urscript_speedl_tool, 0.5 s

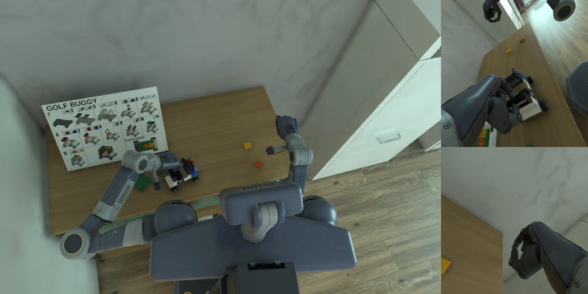R 338 1117 706, -3 87 50, -14 -50 86, 0, tips 17 40 106, 19 51 108, 7 44 67, -10 42 60, -22 40 55. L -96 1177 504, 0 100 2, -84 1 -54, 3, tips 18 -34 105, 19 -58 106, 6 -45 63, -10 -43 56, -22 -42 51. Base. Camera 1268, 8 88 47, 100 -9 0

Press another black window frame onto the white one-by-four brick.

speedl(in_tool([0.000, 0.000, 0.000, 0.00, 0.00, 0.00]), a=5) # right
rq_move(255) # right
set_thumb([0.000, 0.000, 0.000]) # right
set_index([0.000, 0.000, 0.000]) # right
set_middle([0.000, 0.000, 0.000]) # right
set_ring([0.000, 0.000, 0.000]) # right
set_little([0.000, 0.000, 0.000]) # right
speedl(in_tool([0.000, 0.000, 0.007, 0.00, 0.00, 0.00]), a=5) # left
rq_move(255) # left
set_thumb([-0.001, 0.000, -0.003]) # left
set_index([0.000, 0.000, 0.000]) # left
set_middle([0.000, 0.000, 0.000]) # left
set_ring([0.000, 0.000, 0.000]) # left
set_little([0.000, 0.000, 0.000]) # left
set_base([0.000, 0.000, 0.000])
